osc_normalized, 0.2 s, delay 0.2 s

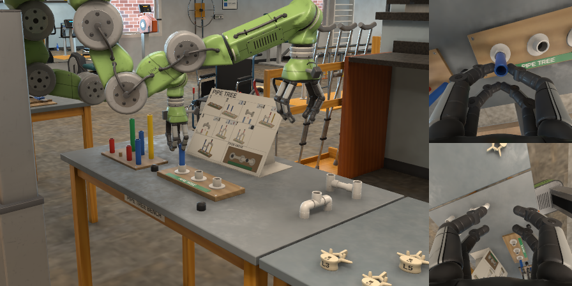R 504 -463 1182, 0 0 -100, -93 36 0, 42, tips 18 -29 146, 18 29 146, -18 29 146, -18 -29 146. L 549 124 968, 0 -1 -100, -29 -96 1, 15, tips 18 16 146, 18 -15 146, -18 -4 146, -18 6 146. Base. Camera -541 -1313 1467, 64 72 -26, 75 -66 0

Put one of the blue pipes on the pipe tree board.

[-0.002, 0.000, 0.001, 0.000, 0.000, 0.000, 0.33, 0.000, 0.000, 0.000, 0.000, 0.000, 0.000, 0.000, 0.000, 0.000, 0.000, 0.000, 0.000, -0.002, 0.000, 0.001, 0.000, 0.000, 0.000, 1.00, 0.000, 0.000, 0.000, 0.000, 0.000, 0.000, 0.000, 0.000, 0.000, 0.000, 0.000, 0.000, 0.000, 0.000, 0.000]
